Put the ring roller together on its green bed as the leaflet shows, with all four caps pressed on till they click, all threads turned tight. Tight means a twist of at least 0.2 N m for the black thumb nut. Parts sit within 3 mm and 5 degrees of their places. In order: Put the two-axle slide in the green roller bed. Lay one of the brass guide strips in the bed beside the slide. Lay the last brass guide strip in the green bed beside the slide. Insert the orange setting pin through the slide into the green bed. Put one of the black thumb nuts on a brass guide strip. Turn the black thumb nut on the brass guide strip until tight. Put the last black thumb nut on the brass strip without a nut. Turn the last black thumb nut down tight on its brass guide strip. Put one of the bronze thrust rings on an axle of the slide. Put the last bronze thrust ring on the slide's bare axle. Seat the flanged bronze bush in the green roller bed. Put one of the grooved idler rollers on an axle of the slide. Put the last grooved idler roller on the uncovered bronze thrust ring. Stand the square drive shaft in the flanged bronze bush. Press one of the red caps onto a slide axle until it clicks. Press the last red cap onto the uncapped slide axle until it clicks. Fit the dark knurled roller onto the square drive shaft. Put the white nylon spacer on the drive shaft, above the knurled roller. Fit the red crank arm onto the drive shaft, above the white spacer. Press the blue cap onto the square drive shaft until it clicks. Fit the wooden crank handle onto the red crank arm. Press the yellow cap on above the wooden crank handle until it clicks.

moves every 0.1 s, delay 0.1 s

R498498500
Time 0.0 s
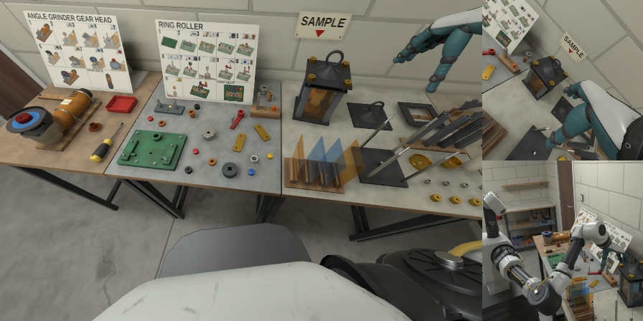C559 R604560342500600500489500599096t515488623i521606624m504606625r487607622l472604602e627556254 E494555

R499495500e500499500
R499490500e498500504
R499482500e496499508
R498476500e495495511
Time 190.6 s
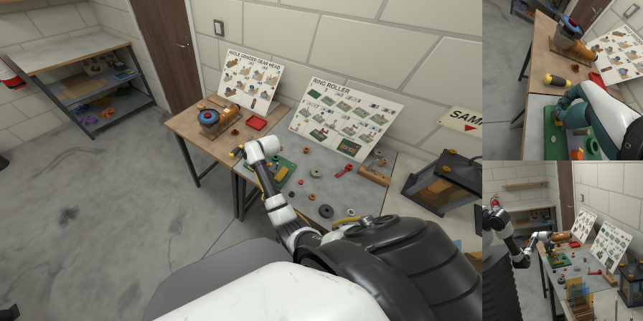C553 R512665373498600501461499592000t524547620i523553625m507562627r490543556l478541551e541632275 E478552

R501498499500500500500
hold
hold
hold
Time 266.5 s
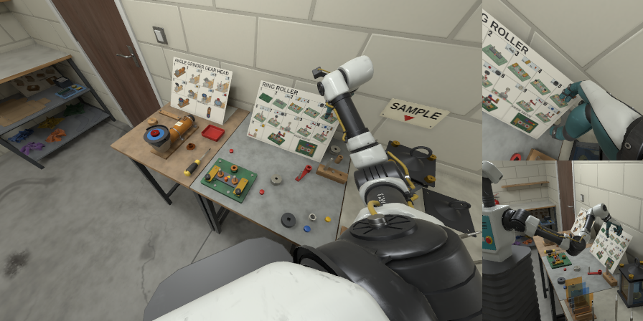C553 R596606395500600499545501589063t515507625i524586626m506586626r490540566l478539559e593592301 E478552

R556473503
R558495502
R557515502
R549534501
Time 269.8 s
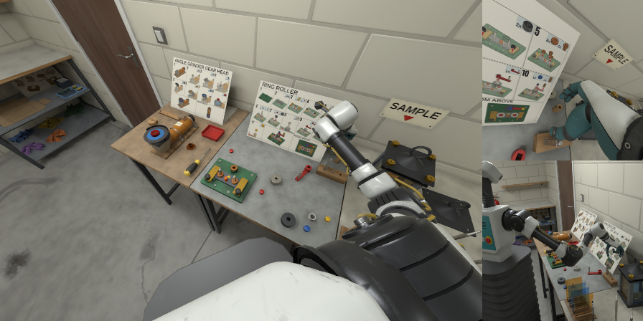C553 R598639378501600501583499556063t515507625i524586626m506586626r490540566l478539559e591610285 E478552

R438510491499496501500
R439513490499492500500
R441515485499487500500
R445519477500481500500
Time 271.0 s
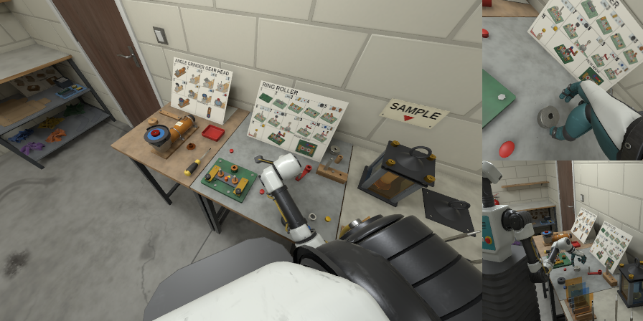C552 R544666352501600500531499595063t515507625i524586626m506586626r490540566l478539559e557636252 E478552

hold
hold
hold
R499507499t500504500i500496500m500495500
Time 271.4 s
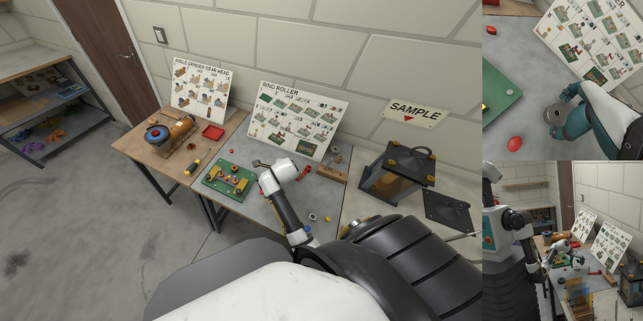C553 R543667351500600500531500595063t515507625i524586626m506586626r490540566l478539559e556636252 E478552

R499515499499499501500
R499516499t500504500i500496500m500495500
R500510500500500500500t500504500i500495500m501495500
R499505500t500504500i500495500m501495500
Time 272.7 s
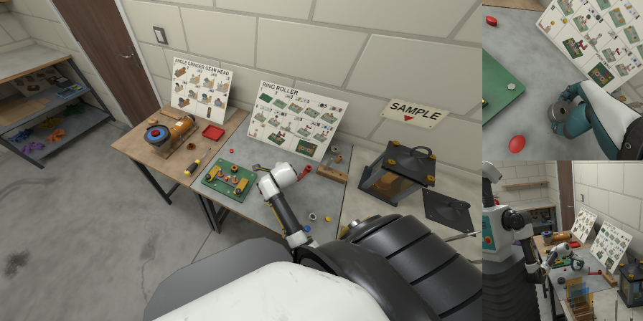C553 R543674351500600500530501595042t515517624i524574625m506574625r490540562l479539556e556636250 E478552

R498489500500499500500i498488498r500500497l500500498
R495484500500495500500i498488497r500500497l500500498
R485479500500486500500
R475475499500476500500r500501497l500501498
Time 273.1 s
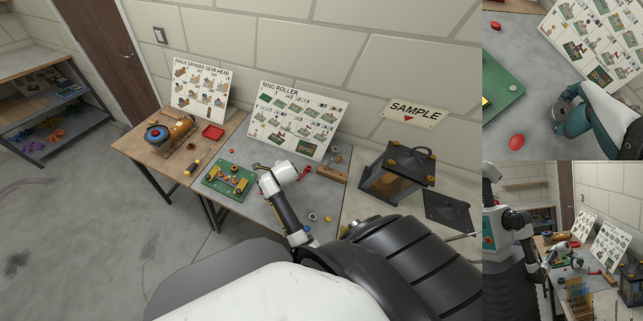C553 R541669351500600499522501597042t515517624i524573626m507574626r490540559l479540553e556636251 E478552

R466474500501470500500
R463476500500468500500
R460479501500468500500r499501499l500501499
R460480502500470500500
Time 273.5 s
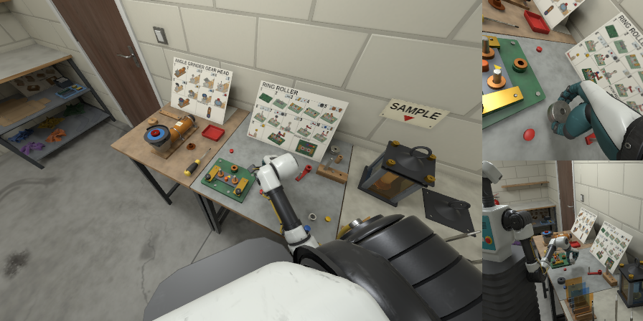C553 R525659351501600500475501597042t515517625i524573626m507574626r490542557l478541551e552636254 E478552

R466483501500475501500
R474486500500481501500t502525494r500502499
R486492499
R494495499500496500500
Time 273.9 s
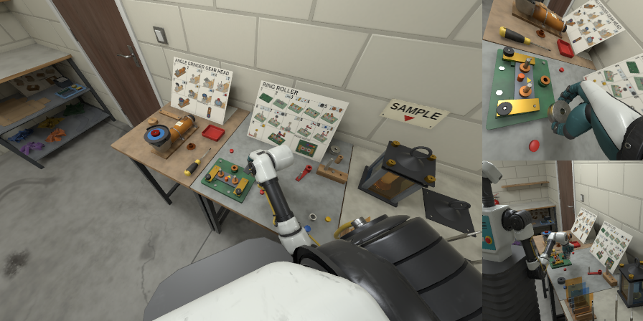C553 R516656351500600500454500589042t515517624i524574626m507574626r490543556l478541551e547636259 E478552

hold
hold
B501500500
B507505499
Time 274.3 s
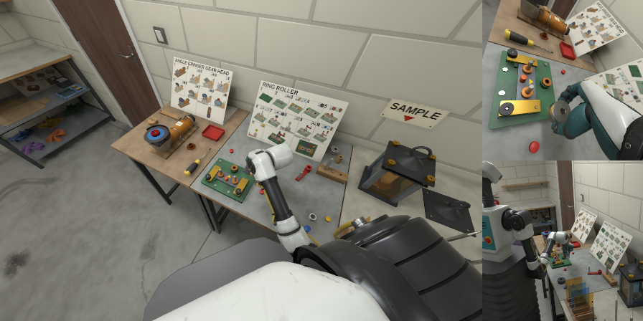C553 R516655351500600500454500589042t515517624i524574626m507574626r490543556l478541551e546636259 E478552

B515512498
B521516498
Rt503524495m499487496 B519514499
B510508499
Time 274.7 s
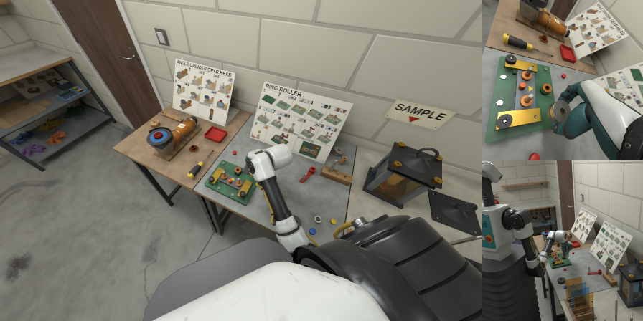C553 R516655351500600500454501589042t515517624i524574626m507574626r490543556l478541551e546636259 E478552

hold
hold
hold
hold
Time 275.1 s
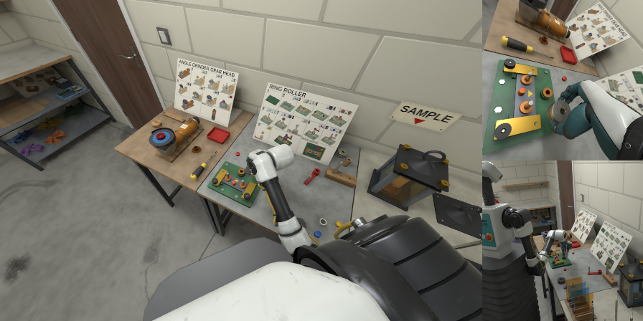C552 R516655351500600500454500589042t516517625i524574626m506574626r490543556l478541551e546636260 E478552

hold
hold
hold
hold
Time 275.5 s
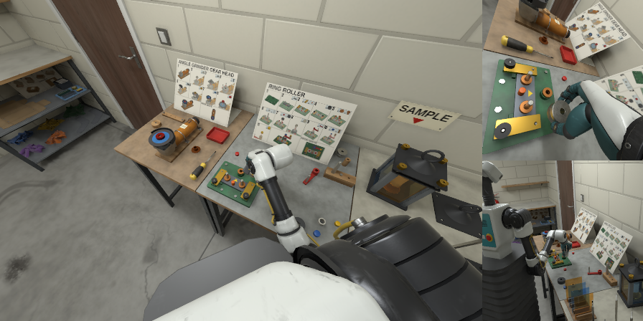C553 R516655351500600500454500589042t516517625i524574626m506574626r490543556l478541551e547636259 E478552

Rt501524494m500488496
hold
R498496499500499500500
R492489499500496500500
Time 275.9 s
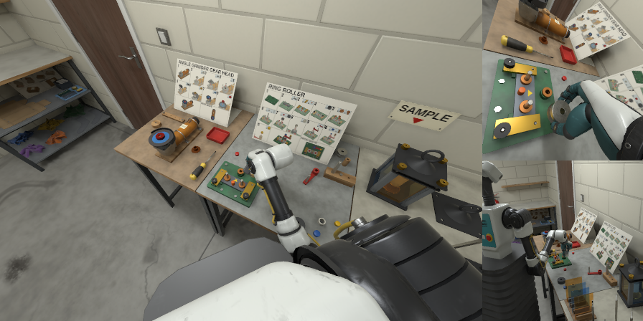C553 R516655351500600500453500589042t516517624i524574625m506574626r490543556l478541551e546636259 E478552

R485482500500490500500
R473479500500482500500
R464482499500474500500
R455487499500471500500
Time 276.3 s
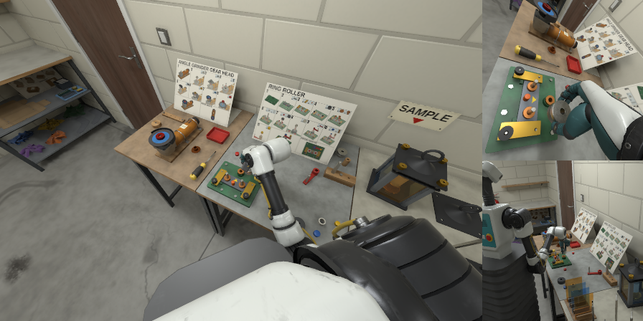C553 R507649351500600500435500576042t516517624i524574625m506574626r490543556l478541551e539635265 E478552

R453492499500470500500t500524495
R456499498500470501500
R465504498500471501500
R477510497500478500500
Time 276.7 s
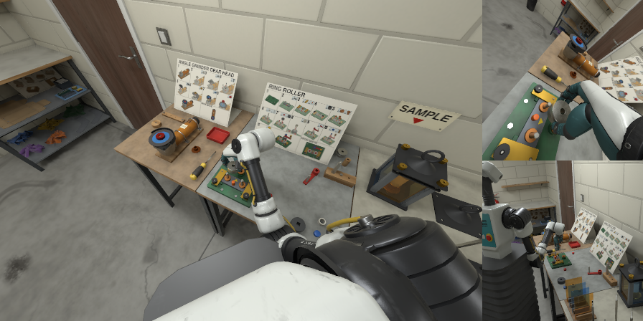C553 R490650350500600500408500539042t515517624i524573625m506574626r490543556l478541551e528632272 E478552

R485513497500485500500
R492509497500492501500
hold
hold
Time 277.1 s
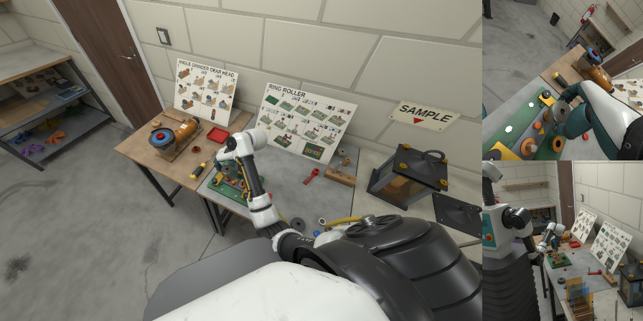C553 R487653350500600500405500530042t515517624i524573625m506574626r490543556l478541551e526631273 E478552

hold
R499499499
R498500498501500499500
R498501498501500498500
R498502498
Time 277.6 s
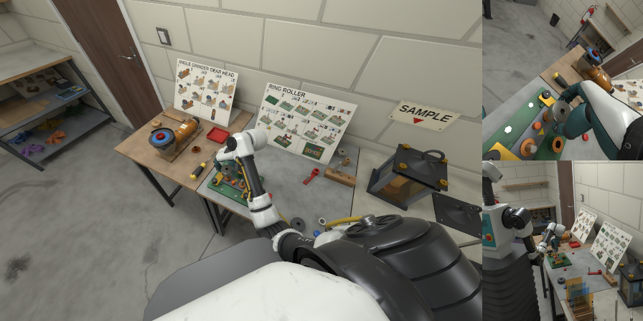C553 R486654350500600500405500530042t515517624i524573625m506574626r490543556l478541551e525631273 E478552

R499503499
R500504499
R500504499
R500504499
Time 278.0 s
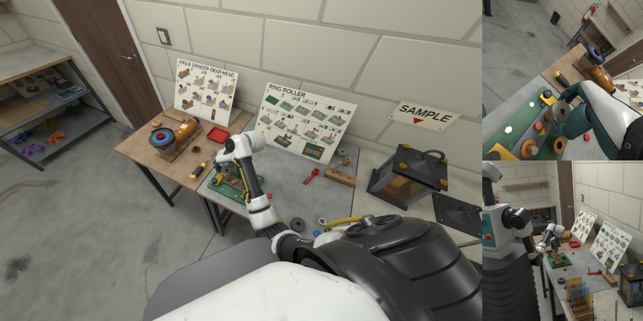C553 R486656350501600501405501530042t515517624i524573625m506574626r490543556l478541551e525632272 E478552

R500503498
R500503498
R499504498t502525495
R499504499
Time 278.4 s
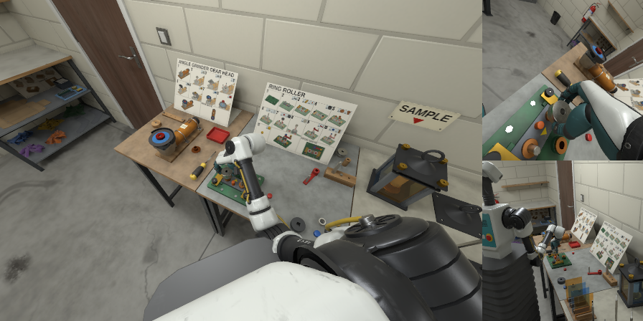C553 R486659350501600501405501530042t515517624i524573625m506574626r490543556l478541551e526632271 E478552

R499504499
R500503499
R500503498
R500503499
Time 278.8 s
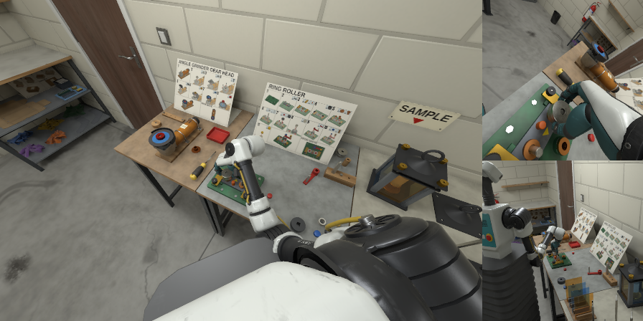C553 R486661350501600501405501530042t515517624i524573625m506574626r490543556l478541551e526632271 E478552

R499504499
R499504499
hold
hold
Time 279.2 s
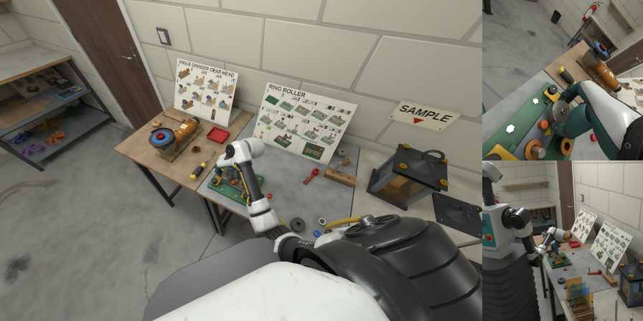C553 R486664350501600501405501530042t515517624i524573625m506574626r490543556l478541551e527632270 E478552

hold
R500498499t502516497i499493499m500492498
Rt500504500i500498500m500498500
R500497499t500499500i500501500m500502500
R499495499t499497500i500503500m500503500
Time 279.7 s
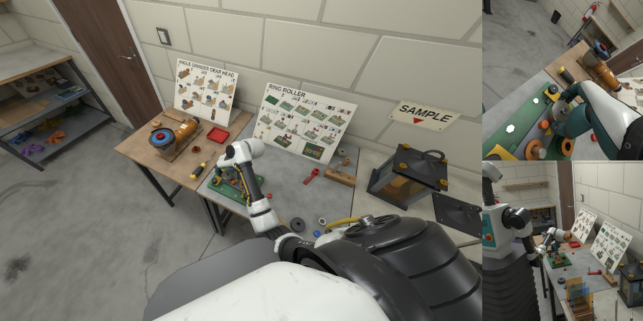C553 R486664350501600501405501530044t515515625i524574626m506575626r490543556l478541551e527632270 E478552

R499490499t500494500i500507500m500507500r500499501l500500501
R501483499t500490499i500512499m500511499r500498503
R511474503500502500500t500494500i500509500m500508500r500497504l501498505
R523470508500503500500t500498500m500504500r500498506l500499503
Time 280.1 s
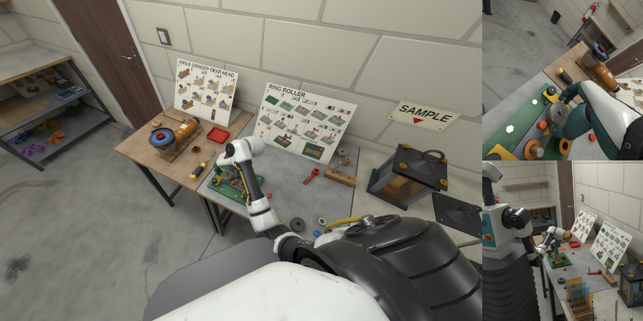C553 R487659350501600501405501530062t515507624i524584625m506584625r490542558l478541552e527632272 E478552

R540474515500506500500i499500500r500500504l501498504
R553482519500508500500r500500503l501498503
R562489519500510501500t500501500r500500502l501499503
R564492518500511501500r500500502
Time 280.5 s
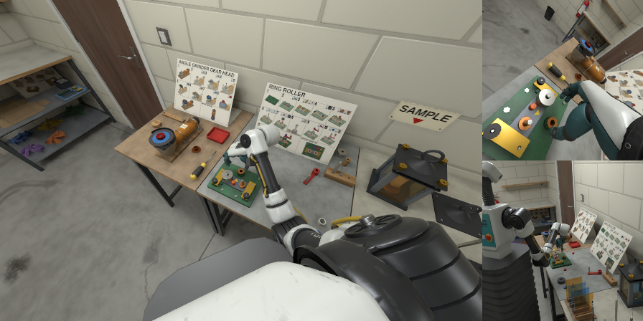C553 R504650357501600501408501539064t515507624i523586625m506586626r490540563l479538557e550630279 E478552

R565495515500513500500r500500502
R564497513500516500500r500500502l500500501
R563503512500521501500
R564508513500527501500
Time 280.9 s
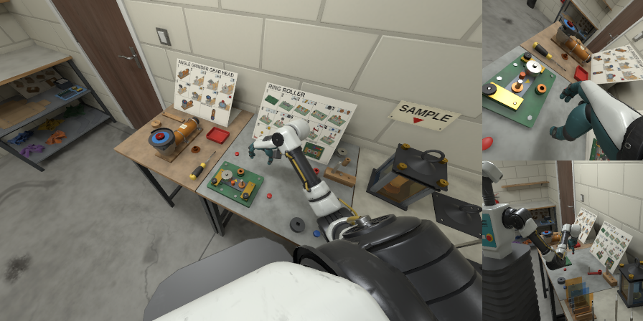C553 R529649363501600501417500556063t515508624i523586625m506586626r490540566l479539559e581620279 E478552

R562516514500533500500
R557520515500535500500
R543522512500529500500
R531519509501521499500
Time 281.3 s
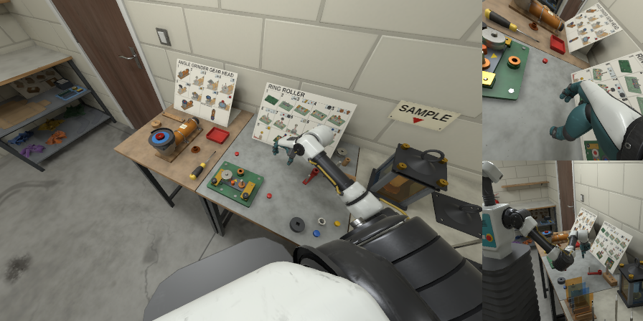C553 R553656369499600500449500586063t515508624i523586625m506586626r490540566l479539559e594613274 E478552

R516512504501512499500
hold
hold
hold
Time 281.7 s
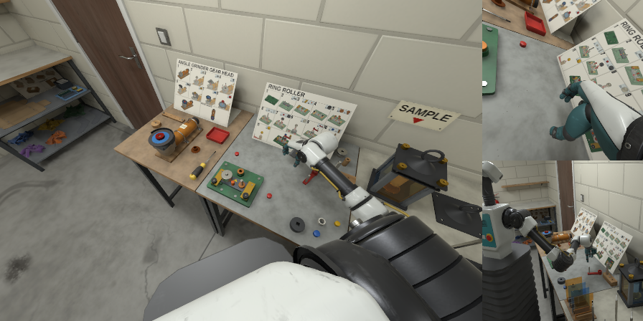C553 R560661371500600501462499593063t515508624i523586625m506586626r490540566l479539559e594613272 E478552

hold
hold
B501503500
B502506500
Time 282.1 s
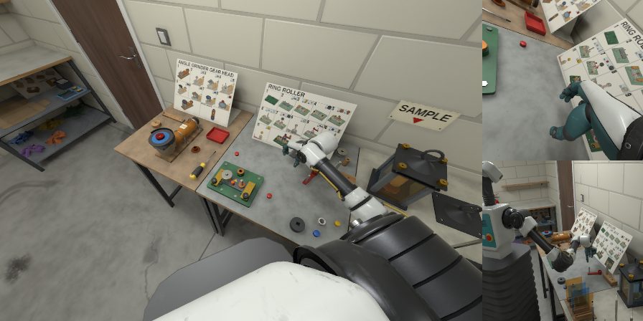C553 R559661371500600501462499592063t515508624i523586625m506586626r490540566l479539559e594614272 E478552

hold
hold
hold
hold
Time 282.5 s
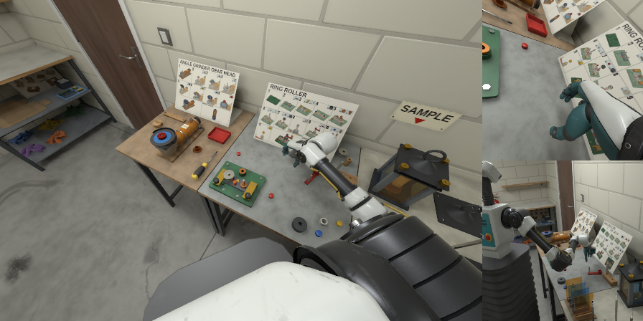C553 R560661371500600501462500592063t515508624i523586625m506586626r490540566l479539559e595614272 E478552

hold
hold
hold
hold
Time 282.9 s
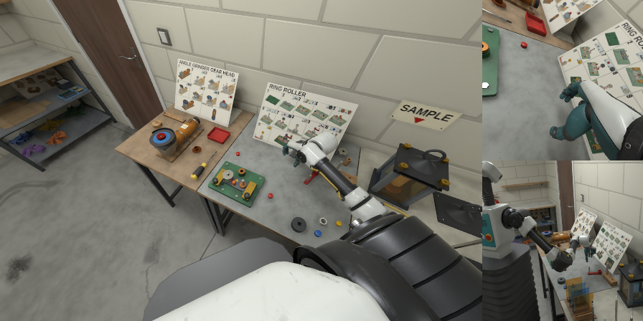C553 R559661371500600501462499592063t515508624i523586625m506586626r490540566l479539559e594614272 E478552

hold
hold
R508492502500507500500
R519485503500515500500
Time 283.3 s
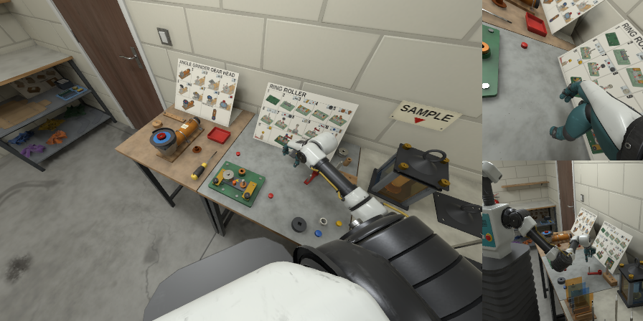C553 R561660371500600500464500593063t515508624i523586625m506586626r490540566l479539559e595613272 E478552

R532477504500525500500
R540475504500531500500
R539478504500535500500
R535484502500536500500
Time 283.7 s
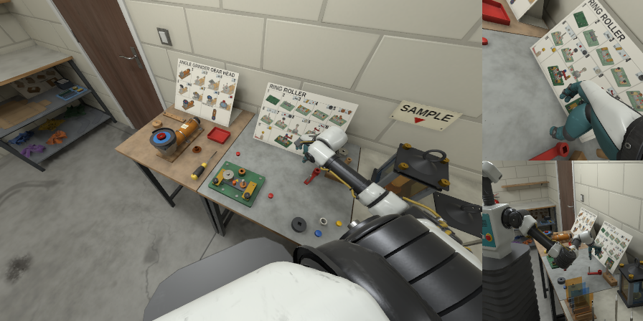C553 R575651373500600500503500600063t515508624i523586625m506586626r490540566l479539559e604603273 E478552

R532488500500537499500
R534490499500537499500
R540490498500537500500
R548491497499536500500
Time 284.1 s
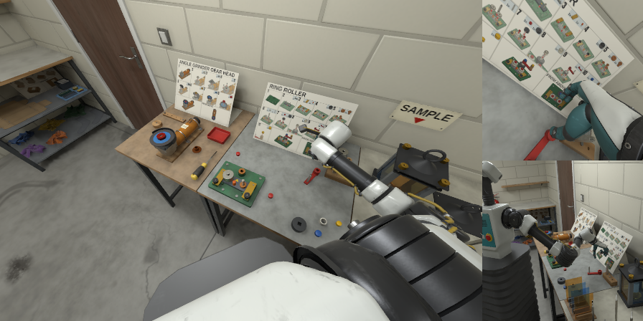C553 R589647373500600501551499586063t515508624i523586625m506586626r490540566l479539559e604602274 E478552

R555492497499535499500
R558495498499531499500
R557501506
R554508516500503500500
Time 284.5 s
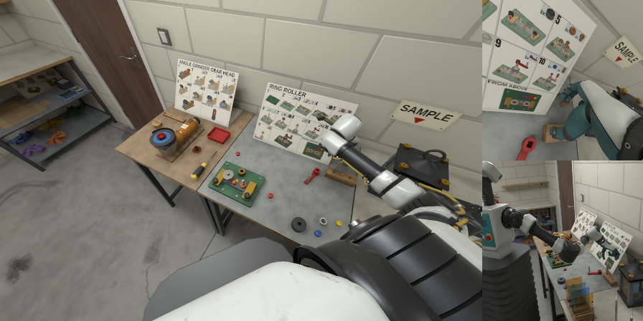C553 R612646373500600499581500559063t515508624i523586625m506586626r490540566l479539559e607595278 E478552

R546517525500491500500
R539523529500485500500
R528527528501483499500
R519527524501482499500
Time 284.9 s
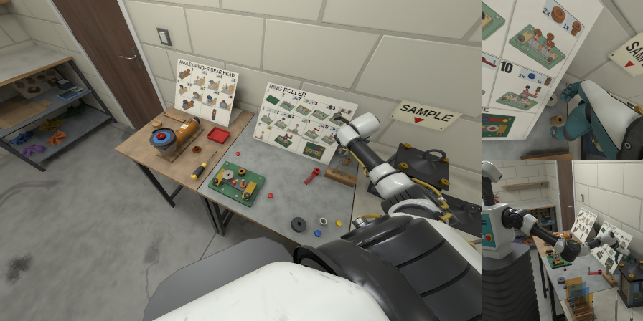C553 R629655384499600499571501571063t515508624i523586625m506586626r490540566l479539559e599600286 E478552

R513526521501482499500
R509523518501483499500
R506520514501484499500
R502515509501486499500
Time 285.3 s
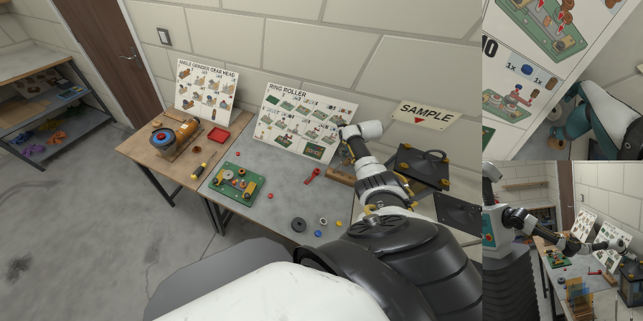C553 R635665392499600499553501585063t515508624i523586625m506586626r490540566l479539559e587600299 E478552

R499508504501491499500
hold
hold
hold
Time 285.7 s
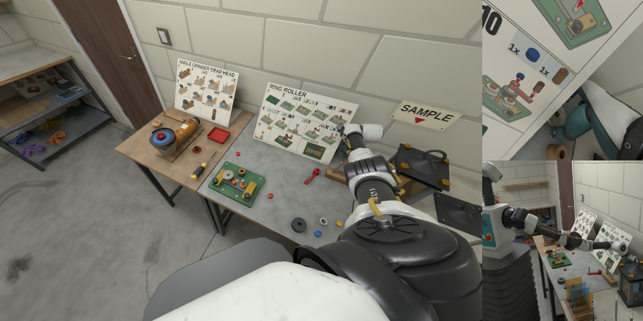C553 R635668393500600500546500589063t515508624i523586625m506586626r490540566l479539559e583597305 E478552

hold
R496491494500507500500
R494485490500514500500
R490478484500518500500
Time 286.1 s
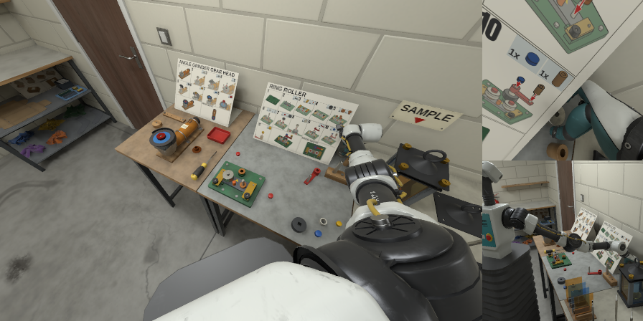C553 R634666392500600499554501584063t515508624i523586625m506586626r490540566l479539559e587601299 E478552

R487473480501520500500
R484472477500522500500
R480471475500523500500
R471470471500524500500
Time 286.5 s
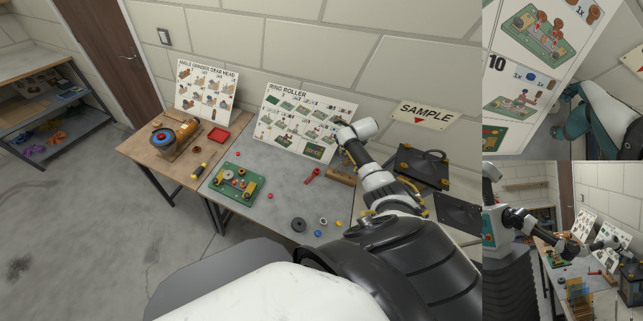C553 R628655384500600500576500565063t515508624i523586625m506586626r490540566l479539559e597602287 E478552

R460473468500520500500
R449478470499512501500
R440484473499500501500
R436490475499486501500
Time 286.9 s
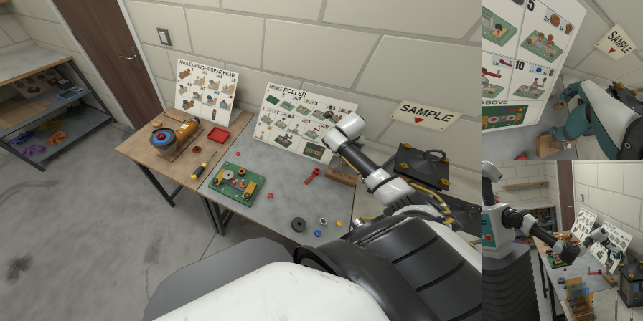C553 R610647372501600501586499551063t515508624i523586625m506586626r490540566l479539559e603600278 E478552

R434496476499475501500
R435499477498469501500
R441500480499469501500
R454499485499473501500
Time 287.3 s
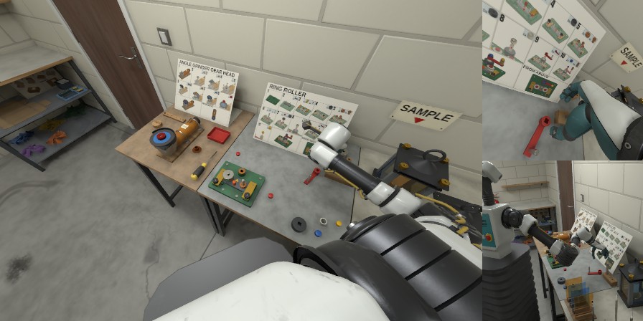C553 R585646363501600500561499579063t515508624i523586625m506586626r490540566l479539559e607600270 E478552

R469498491499480501500
R485498497
R494499500
R498499501500499500500
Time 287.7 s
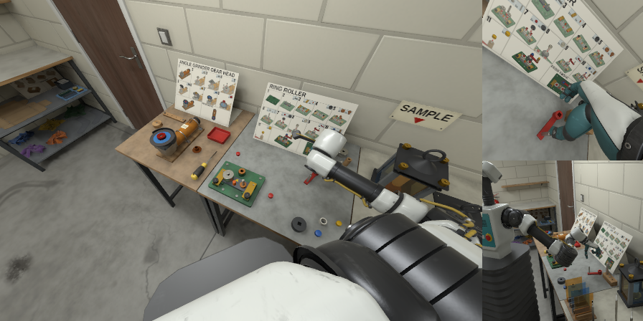C553 R577646360500600500547500588063t515508624i523586625m506586626r490540566l479539559e609598269 E478552

hold
R499499500
B496497500
B490491500
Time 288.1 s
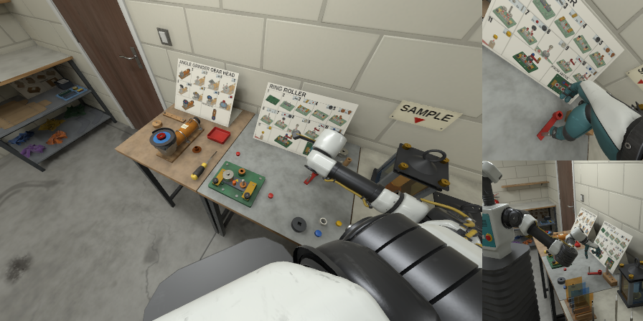C553 R578646360500600500546500589063t515508624i523586625m506586626r490540566l479539559e610598268 E478552

B483484501
B478479501
B475478501
B476479500
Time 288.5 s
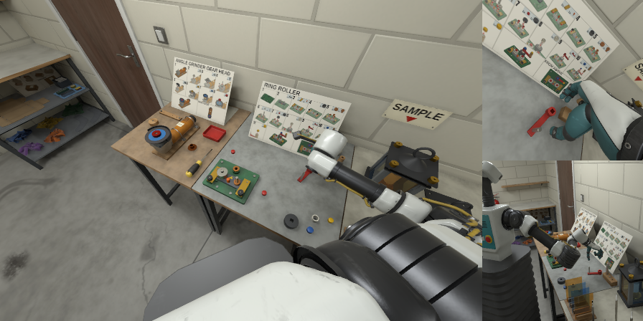C553 R578646360500600500546500589063t515508624i523586625m506586626r490540566l479539559e609597268 E478552

B479481500
B485486500
hold
hold
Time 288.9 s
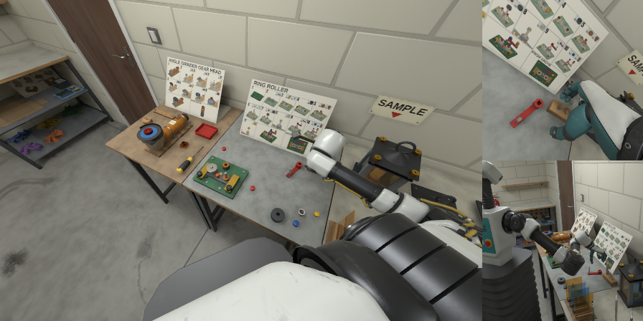C552 R576646361500600500546500589063t515508624i523586625m506586626r490540566l479539559e606599270 E478552

hold
hold
hold
hold
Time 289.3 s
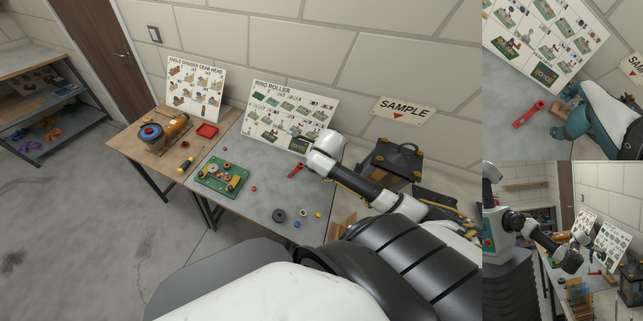C553 R578646360500600500546500589063t515508624i523586625m506586626r490540566l479539559e610598268 E478552

hold
hold
hold
R503494509
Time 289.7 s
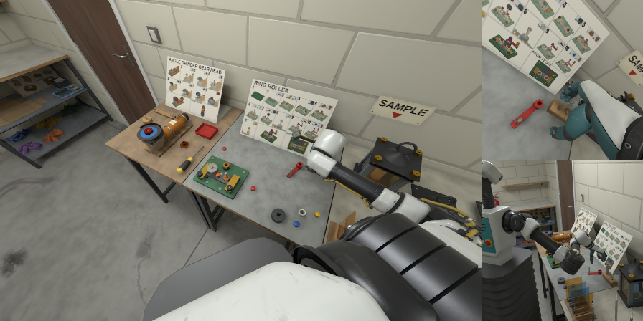C553 R577646360500600500546500589063t515508624i523586625m506586626r490540566l479539559e609598269 E478552

R511490520500499500500
R523485532500498500500
R533484539
R542489539500501500500
